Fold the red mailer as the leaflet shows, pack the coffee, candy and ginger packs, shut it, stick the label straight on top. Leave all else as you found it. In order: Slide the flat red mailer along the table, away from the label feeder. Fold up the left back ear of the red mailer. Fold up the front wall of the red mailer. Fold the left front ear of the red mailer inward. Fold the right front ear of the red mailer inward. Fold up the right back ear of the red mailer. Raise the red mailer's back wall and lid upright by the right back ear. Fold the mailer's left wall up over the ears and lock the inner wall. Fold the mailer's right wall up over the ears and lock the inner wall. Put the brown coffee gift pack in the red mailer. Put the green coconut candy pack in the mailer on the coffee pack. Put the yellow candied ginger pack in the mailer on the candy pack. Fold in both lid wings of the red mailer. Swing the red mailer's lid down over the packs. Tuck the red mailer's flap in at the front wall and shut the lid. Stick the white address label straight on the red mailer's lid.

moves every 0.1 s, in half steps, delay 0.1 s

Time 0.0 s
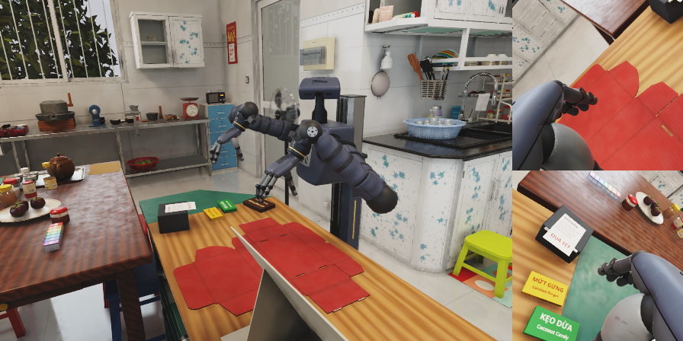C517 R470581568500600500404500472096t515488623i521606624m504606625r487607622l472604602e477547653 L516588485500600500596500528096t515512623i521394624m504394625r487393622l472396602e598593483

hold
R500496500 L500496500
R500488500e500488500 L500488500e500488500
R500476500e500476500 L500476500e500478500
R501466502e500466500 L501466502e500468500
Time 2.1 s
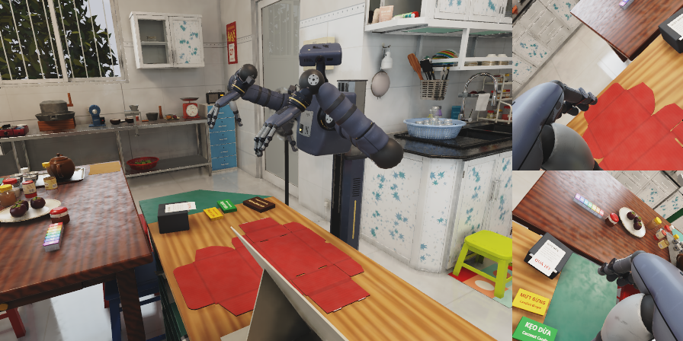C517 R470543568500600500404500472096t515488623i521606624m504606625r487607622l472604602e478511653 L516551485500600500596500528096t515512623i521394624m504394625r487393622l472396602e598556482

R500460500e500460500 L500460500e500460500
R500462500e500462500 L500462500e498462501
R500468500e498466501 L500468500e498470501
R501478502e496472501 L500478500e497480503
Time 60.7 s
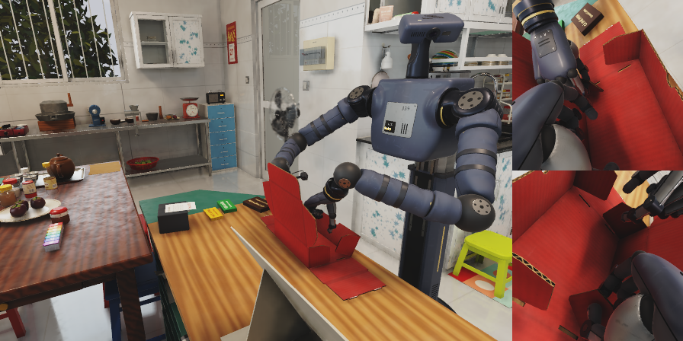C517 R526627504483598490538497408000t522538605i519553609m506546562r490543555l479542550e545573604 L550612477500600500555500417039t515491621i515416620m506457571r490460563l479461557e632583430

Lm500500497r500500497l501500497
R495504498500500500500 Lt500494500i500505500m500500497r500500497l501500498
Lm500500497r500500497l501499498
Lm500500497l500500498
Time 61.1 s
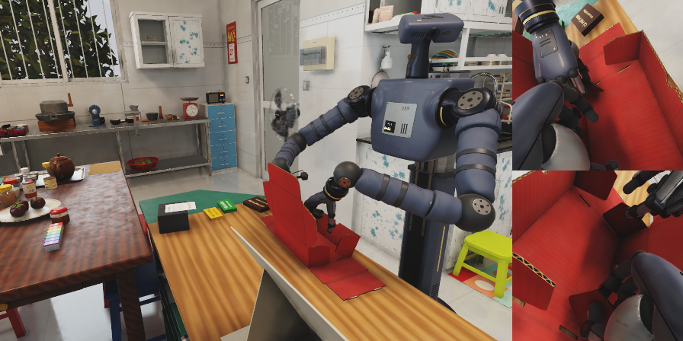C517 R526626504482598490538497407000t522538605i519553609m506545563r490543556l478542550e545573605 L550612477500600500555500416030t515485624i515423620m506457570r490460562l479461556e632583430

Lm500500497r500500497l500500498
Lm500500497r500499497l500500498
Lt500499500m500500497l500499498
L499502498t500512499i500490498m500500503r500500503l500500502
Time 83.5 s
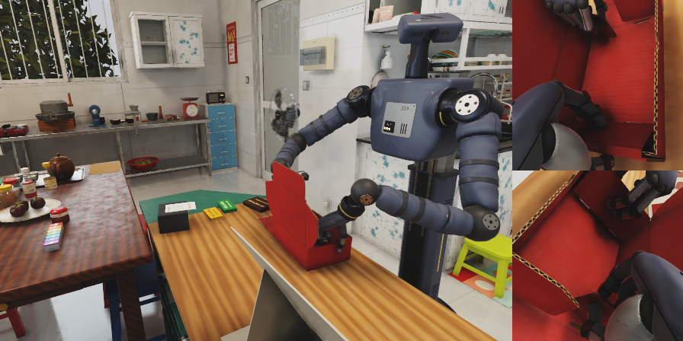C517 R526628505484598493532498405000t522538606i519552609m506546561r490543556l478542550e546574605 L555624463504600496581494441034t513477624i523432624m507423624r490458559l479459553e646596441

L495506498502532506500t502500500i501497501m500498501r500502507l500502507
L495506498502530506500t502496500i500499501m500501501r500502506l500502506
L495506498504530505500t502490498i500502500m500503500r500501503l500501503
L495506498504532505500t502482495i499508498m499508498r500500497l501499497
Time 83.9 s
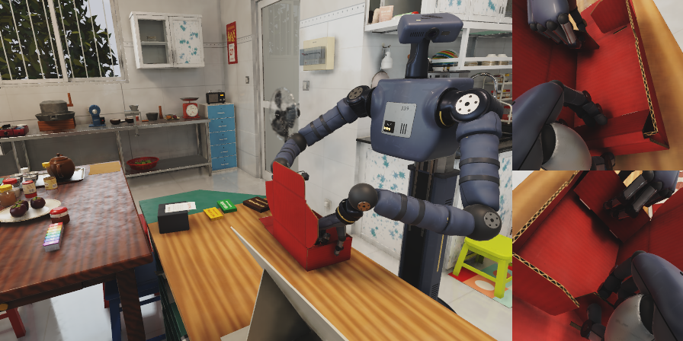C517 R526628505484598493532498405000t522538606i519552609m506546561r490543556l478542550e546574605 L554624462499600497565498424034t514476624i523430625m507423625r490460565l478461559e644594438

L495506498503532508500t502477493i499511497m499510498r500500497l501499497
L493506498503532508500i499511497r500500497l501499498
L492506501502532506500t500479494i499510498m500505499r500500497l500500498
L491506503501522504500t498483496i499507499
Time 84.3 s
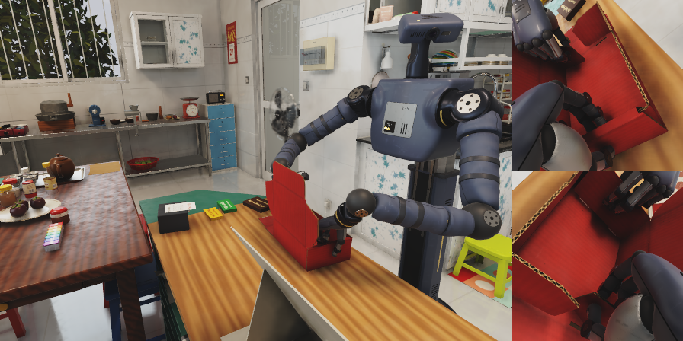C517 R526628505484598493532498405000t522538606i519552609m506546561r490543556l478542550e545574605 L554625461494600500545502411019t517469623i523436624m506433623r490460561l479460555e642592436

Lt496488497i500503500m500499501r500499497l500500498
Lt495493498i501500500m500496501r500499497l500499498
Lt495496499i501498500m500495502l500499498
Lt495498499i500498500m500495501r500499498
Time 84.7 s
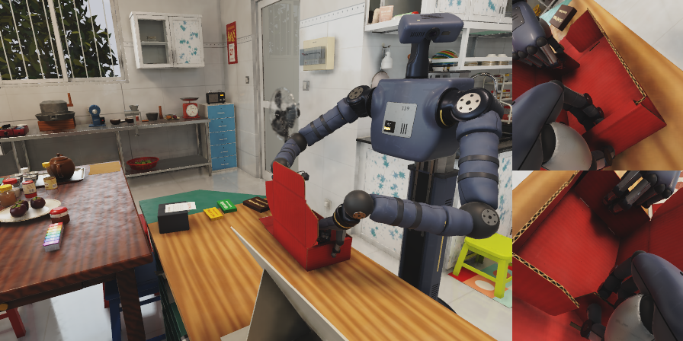C517 R526628505484598493532498405000t522538606i519552609m506546561r490543556l478542550e546574605 L554625461492600500539503408021t516470624i523436624m506432623r490459558l478459553e640591435

Lt497498499i500498500r499499500
Lt498498500m500497501l500500501
Lt499498500i500499501r500500502l501500502
Lt499495499i500501500r500500503l501501502
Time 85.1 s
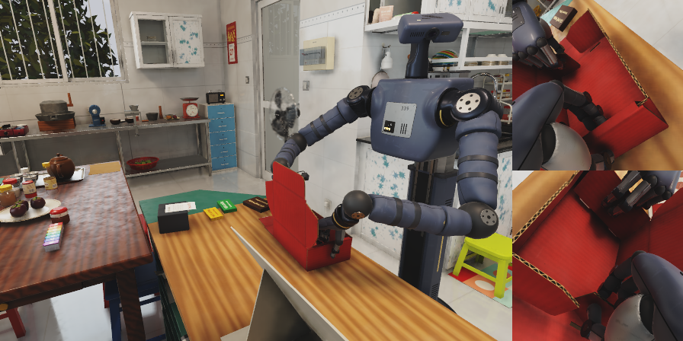C517 R526628505484598493532498405000t522538606i519552609m506546561r490543556l478542550e546574605 L553625462492600500539503408028t514474624i524433624m506427625r490458557l478459552e640591436

Lr500500502
Lt499494498m500501499
R506526504 L497508499492500496500t500486496i499506498m500505498
R506522504 L499514498485500493500t501475492i499511497m500510497
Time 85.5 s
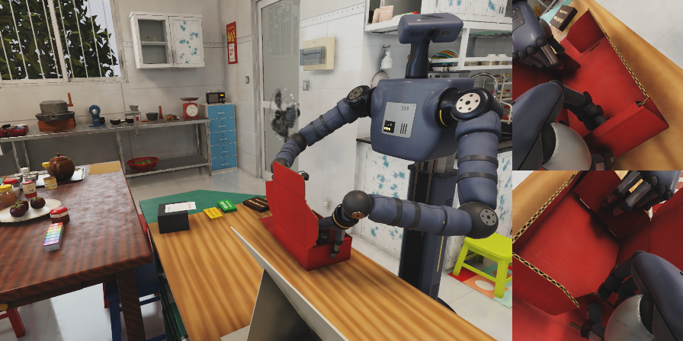C517 R526628505484598493532498405000t522538606i519552609m506546561r490543556l478542550e546574605 L553626462492600500539503408028t514473624i524433625m506427625r490458559l479460554e640591436

R506520504 L499522498487500494500t503466486i498517495m500514495r500500498l500499499
R507516502 L498528501t503467486i498515495m500511496r500499498l500499498
R507514502 L498528501t504466485i498513495m500508497
R506516500501500497500 Lt505466484i498511496r500501499l500499498
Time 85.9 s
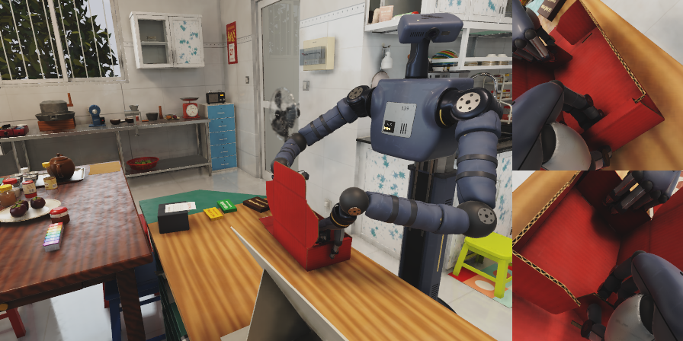C517 R526628505484598493532499405000t522538606i519552609m506546561r490543556l478542551e545573605 L553627461495599491539494408011t514468623i523442623m506441620r490456557l478459552e639590435

Rt499521485 L500526500m500502500
Lt505466484
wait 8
L499528503
Lt505468486i499508497m500501500
L500530500t504472488i499506498m500499501
Lt503479493i499504499r500501500
L500532500t501493498i500502500m500499500r500500501
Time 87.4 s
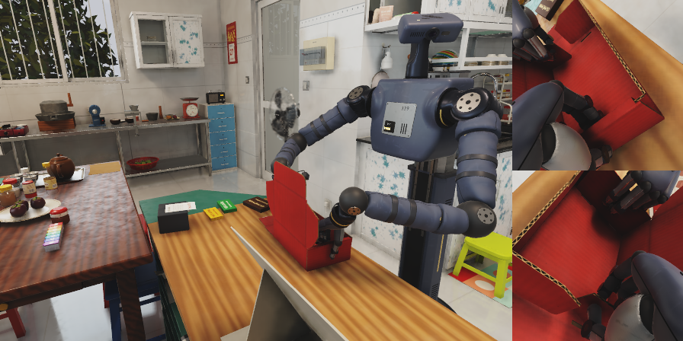C517 R526628506484598493532499405000t522538606i519552609m506546561r490543556l478542551e545574605 L553627461494599490538493408010t515468623i523443623m506442620r490456556l478458551e638590435

Lt501497500i501494502m500493504r500504510l501503509
Lt501487498i501498501m500497503r500503509l501503507
Lt502477494i500503499m500502501r500502507l501501504
Lt503469489i499510497m500509497r500500504l501499498
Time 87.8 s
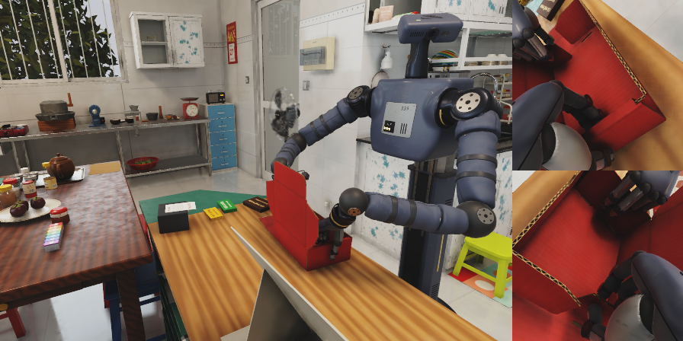C517 R526628506484598493532499405000t521538606i519552609m506546561r490543556l478542551e545574605 L553628461493599491538494408018t515471624i523439624m506437624r490459555l478461557e639591436

Lt504466486i498511496m500510496r500499502
Lt504465484i498511496m500508496r500500501l501499498
Lt504463483i498510496m499507496l500500498
Lt505461481m499507496l500500498
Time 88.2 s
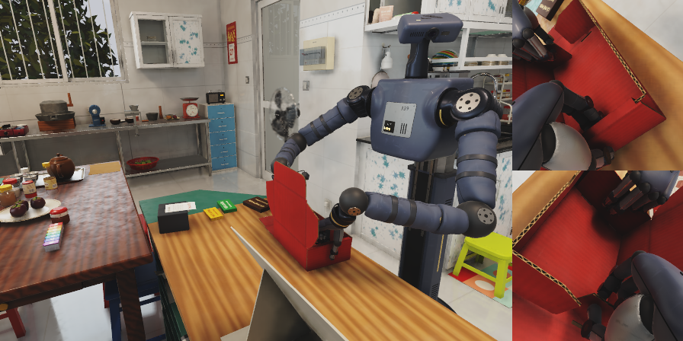C517 R526628506484599493532499405000t521538606i519552609m506546561r490543556l478542551e545574605 L553628461493599490538494408010t515469625i522444623m506444622r490457555l479460555e639591436

Li499510496r500500501l500500498
Lt505461481l500499498
Ll500499498
hold
Ll500499499
hold
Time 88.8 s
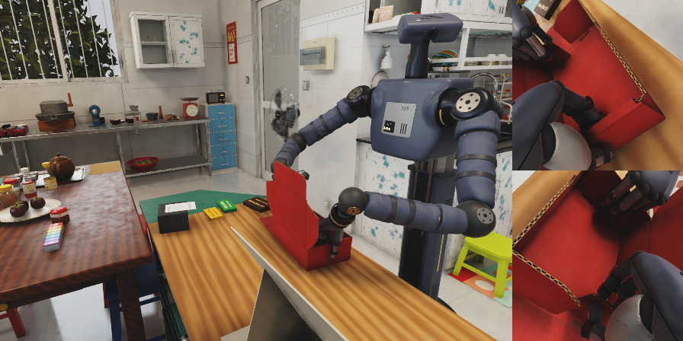C517 R526628506484598493532499405000t522538606i519552609m506546561r490543556l478542551e545574605 L553628461494599490538493408009t515469624i523445623m505445621r490456555l478458551e638590436

hold
R503516497 L501522497509498497500
L501514496
R501516497 L499508496512498498500
R499516498 L499502496513496500500
L497502497
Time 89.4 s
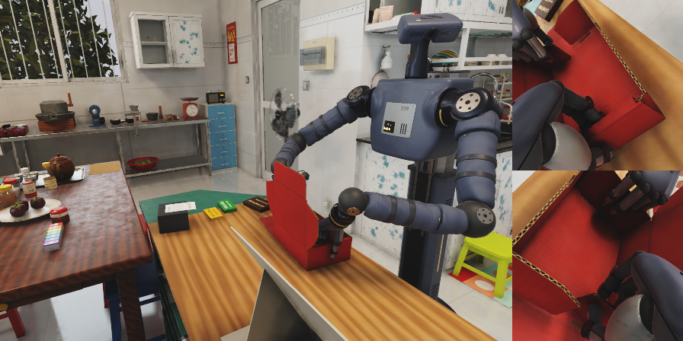C517 R526628505484599493532499405000t522538606i519552609m506546561r490543556l478542550e545574605 L553627461494599491537494407009t515469624i523444623m505445621r490456556l478458551e638590435

hold
hold
L497502499500500500500
hold
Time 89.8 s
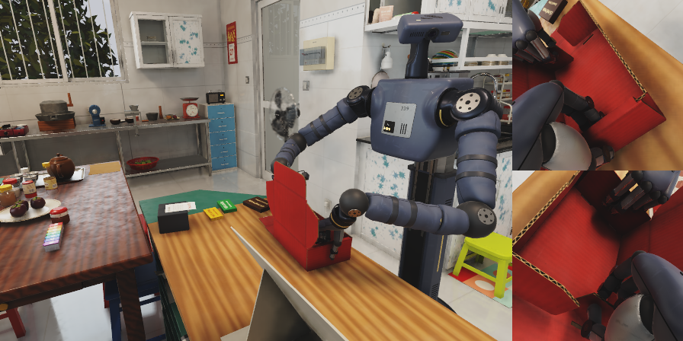C517 R526628505484599493532499405000t522538606i519552609m506546561r490543556l478542550e545574605 L553627461494600493538496407009t515469624i523445623m505445621r490456556l478458551e639590435

hold
Lt504462481
Lt504465483i498508496m500505497
L497502499506496498500t503467485i498507497m500504498
L497504499508496497500t502479493i499504498m500503499
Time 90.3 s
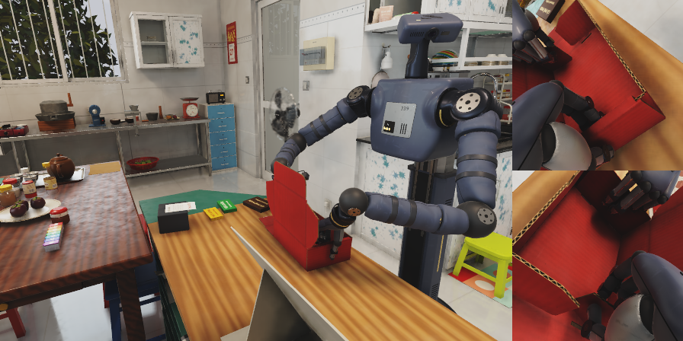C517 R526628505484599493532499405000t522538606i519552609m506546561r490543556l478542550e545574605 L553627461494599492537495407008t516468624i523444623m506445621r490456556l478458551e638590435

L497504499505496496500t500496499i500501500m500501500r500500501
Lt500501500i501499500m500499500r500500501
L499504498501498497500i501498501m500498500r500500501
L499502498499498498500i500499500m500499500r500500501
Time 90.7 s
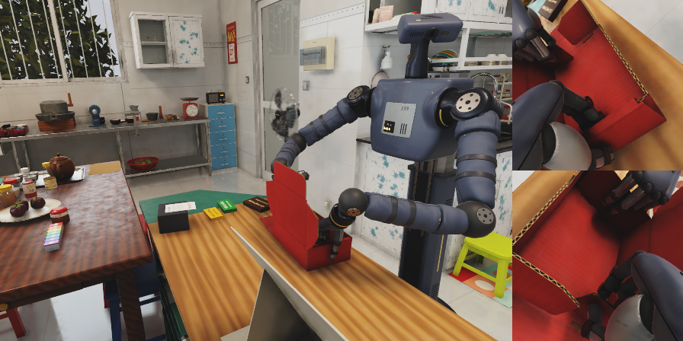C517 R526628505484599493532499405000t522538606i519552609m506546561r490543556l478542550e545574605 L553627461495600493539495408012t515471625i523444623m506444622r490456556l478458551e638590435

L499496498494500496500i500499500r499500500
L497494499494500496500r500500499
L497496499r500500499
Lt501499499i500501499m500501499
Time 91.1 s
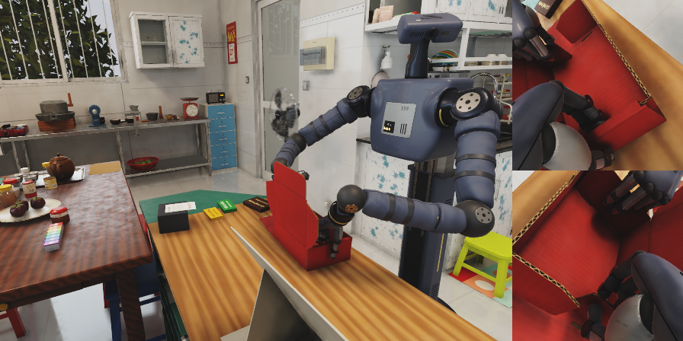C517 R526628505484599493532499405000t522538606i519552609m506546561r490543556l478542550e545574605 L553626461497599489539491408014t515471625i523441624m506442622r490456556l478458551e637590435

L499500498t500495499i500496501m500496502r500503508l501503507
Lt501483496i500501500m500501501r500504508
Lt502472491i499508498m500507498r500503505l501501504
Lt504464484i498517494m499515493r500500498l501499498
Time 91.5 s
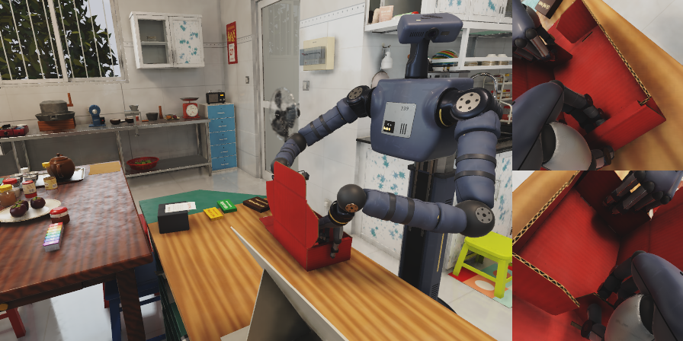C517 R526628505484599493532499405000t522538606i519552609m506546561r490543556l478542550e545574605 L553626461497599489539491408013t515468624i523439624m506440624r490459562l478461557e637590435

Lt503468486i498513495m499513494
Lt503469486i498511496r500499497
Lt503469486r500499498l500499498
Lt504467484i498509496m501509495r500499498
Lt504466482i498511495m501511494r500499497l500499498
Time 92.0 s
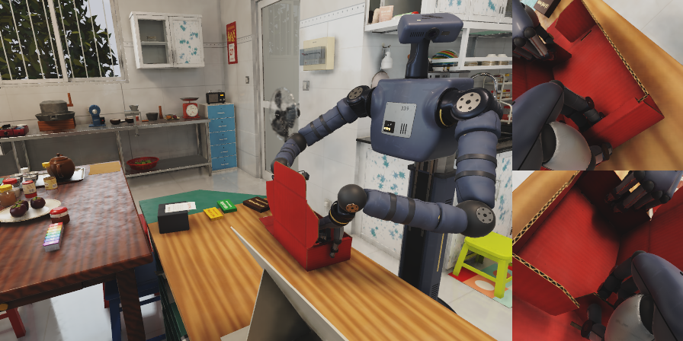C517 R526628505484598493532499405000t522538606i519552609m506546561r490543556l478542550e545574605 L553626460497599489539491408004t515464624i523446623m505446622r490458559l479460554e637589435

Lm500511494l500499498
L497502503507500502500
Rt500521485 L498502501513502506500
L497502499517502506500
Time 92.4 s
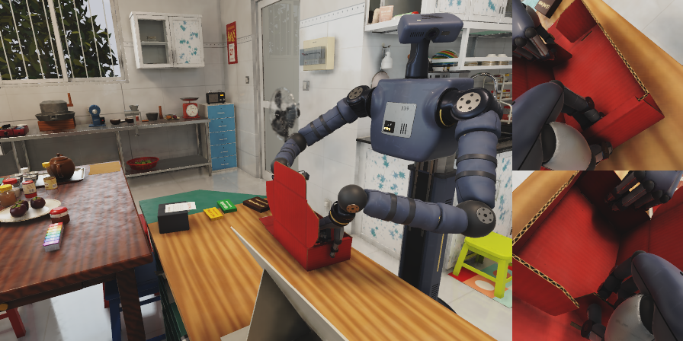C517 R526628505484598493532499405000t522538606i519552609m506546561r490543556l478542550e545574605 L553626460497600491539493408003t516464623i523445623m506445622r490457556l478458551e638590435

L497502499520502508500
L499502498520500508500
L499502496517500506500
L499504496512500504500
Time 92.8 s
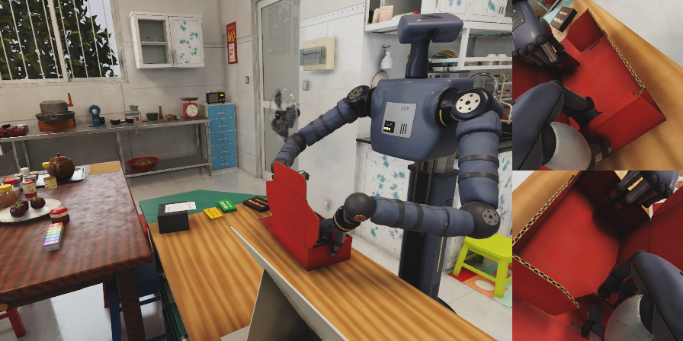C517 R526628505484598493532499405000t522538606i519552609m506546561r490543556l478542550e545574605 L554626460491600503538506408003t516463623i523445623m506445622r490456556l478458551e641591435

hold
L497504499t504467483m499513492
hold
hold
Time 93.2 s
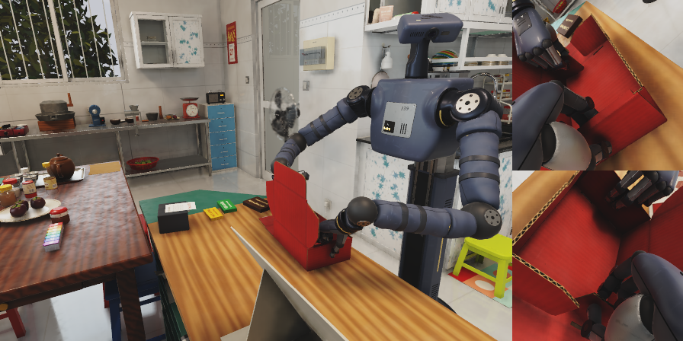C517 R526628505484598493532499405000t522538606i519552609m506546561r490543556l478542550e545574605 L554626460489599507537511408003t516463623i523445623m505445623r490455557l478458551e642591435

Lt503469485m502512493
Lt502474488i498508496m503509495
L497504499502498499500t501481493i499504498m504505497
Lt500488496i499502499m502504498
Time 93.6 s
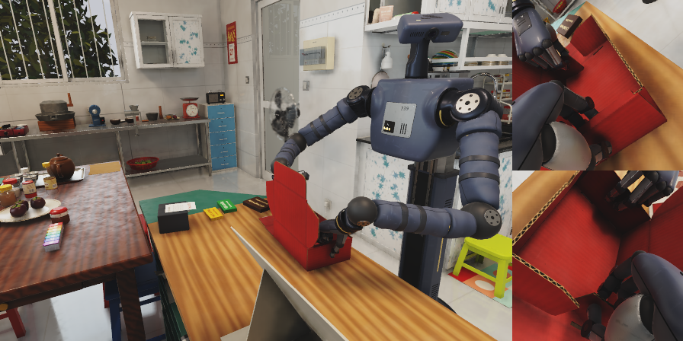C517 R526628505484598493532499405000t522538606i519552609m506546561r490543556l478542550e545574605 L554626460489599507537511408003t516464623i523445623m503445622r490455557l478458551e642591435

L497506499t500496499i500501500m499502499r500501500
L497508499501498497500t500501500i501500500m497500500r500499500
L497516499i500499500m497499500
L497524499
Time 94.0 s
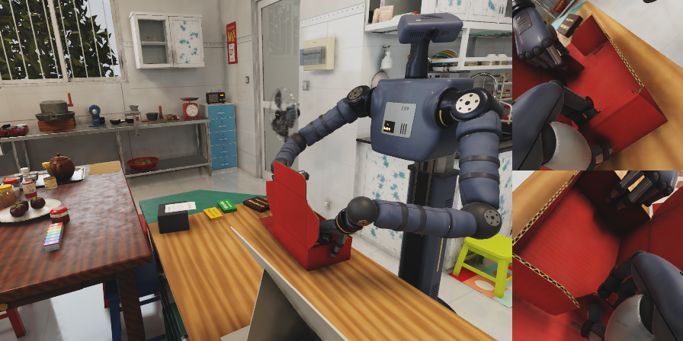C517 R526628505484598493532499405000t522538606i519552609m506546561r490543556l478542550e545574605 L554626460489599507537510408006t516465624i523444624m504444623r490456556l478458551e641591435

L499530498r500500501
L501534496i500501500
Ri505480484 L501534496501500496500t500497499i500502500m501502500
hold
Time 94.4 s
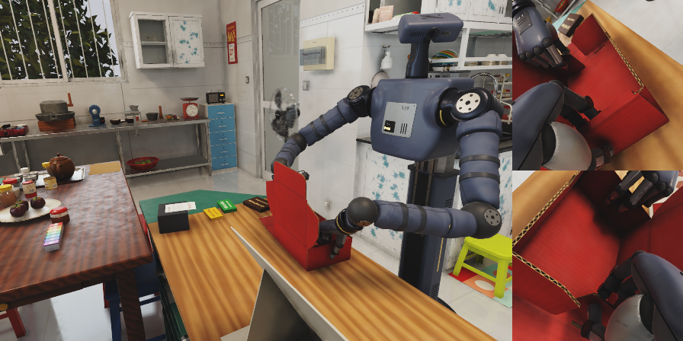C517 R526628505484598493532499405000t522538606i519552609m506546561r490543556l478542551e545574605 L553626460487599507537511408009t516468624i523443624m502443623r490456555l478458551e642591435

Lt499496499
Lt499495499
Lt499495498r499500503
Lm500501499
Lt499496498i500498500m499499500
L502524495t499496498m499499499r500499503
L502514495t499498498i501497500m499497500r500499504
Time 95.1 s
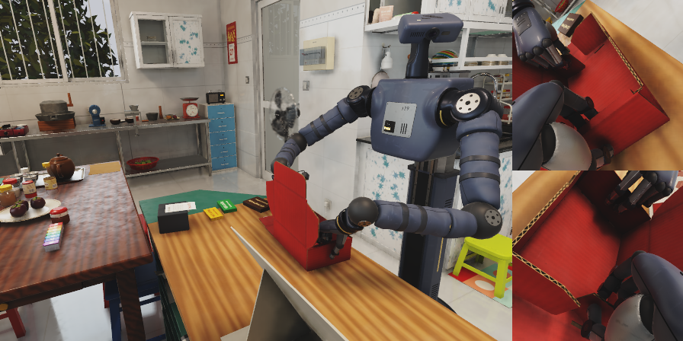C517 R526628505484598493532499405000t522538606i519552609m506546561r490543556l478542551e545574605 L553626460486599506537511408008t516468623i523444624m502444623r489456555l478458551e642592435

L501504497
L499496498502500493500t500503499i501495500m500495500r500500505l500501501
L498482501498500494500t500505501i500493501m502493502r500501507l500500503
R500516500 L498470501494500496500t500508502i500491501m503492502r500503508l500501504
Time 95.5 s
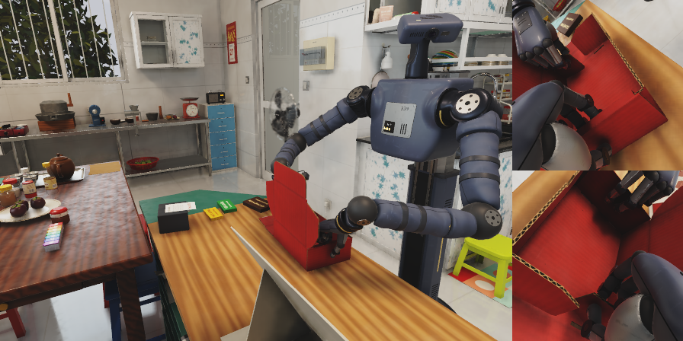C517 R526628505484599493532499405000t522538606i519552609m506546561r490543556l478542550e545574605 L554625460489599506538510408012t515468622i524440624m502440623r490456560l478459552e642591435

L498464501492500495500t500507502i500492501m503492502r500502503
L497466499492498495500t500507502i500494501m503493501l501503504
L497466499492498496500t500506501i500495501m502494501r500502500l501502503
L497468499494500496500i500496500m501496500r500501500l501501503
